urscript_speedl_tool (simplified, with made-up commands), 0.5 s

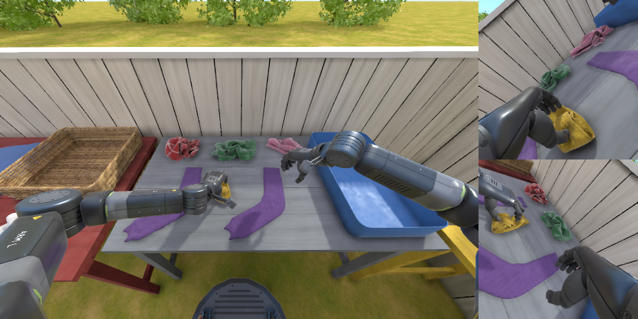R 192 455 375, 0 100 0, -50 0 87, 50, tips 15 14 125, 21 80 125, 4 79 125, -13 80 122, -27 82 109. L -73 561 387, 7 96 28, -25 29 -93, 45, tips 15 -17 124, 21 -77 125, 4 -77 125, -12 -77 122, -27 -79 109. Base. Head 0 43. Camera 1387, 0 71 70, 100 0 0

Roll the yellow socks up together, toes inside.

right: speedl(in_tool([0.000, 0.000, 0.000, 0.00, 0.00, 0.00]), a=5)
right: rq_move(121)
right: set_thumb([0.000, 0.000, 0.000])
right: set_index([0.000, 0.000, 0.000])
right: set_middle([0.000, 0.000, 0.000])
right: set_ring([0.000, 0.000, 0.000])
right: set_little([0.000, 0.000, 0.000])
left: speedl(in_tool([-0.004, -0.036, 0.008, 0.09, -0.03, -0.10]), a=5)
left: rq_move(135)
left: set_thumb([0.000, 0.000, 0.000])
left: set_index([0.000, 0.000, 0.000])
left: set_middle([0.000, 0.000, 0.000])
left: set_ring([0.000, 0.000, 0.000])
left: set_little([0.000, 0.000, 0.000])
set_base([0.000, 0.000, 0.000])
set_head([0.00, 0.00])
